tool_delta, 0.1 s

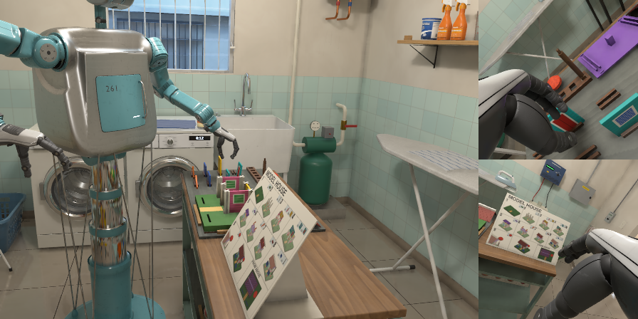R -467 320 985, 33 92 21, 94 -30 -18, 96, tips 15 -12 123, 21 106 124, 4 106 125. L -36 503 1827, 2 100 0, -98 2 -21, 30, tips 15 -24 125, 24 -69 126, 7 -69 125. Base. Camera 1450, 1 27 96, 100 -4 0

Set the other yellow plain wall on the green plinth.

R500500500500500500500t500500500 L445502505499499500499t500500500i500500500m500500500 B500500500
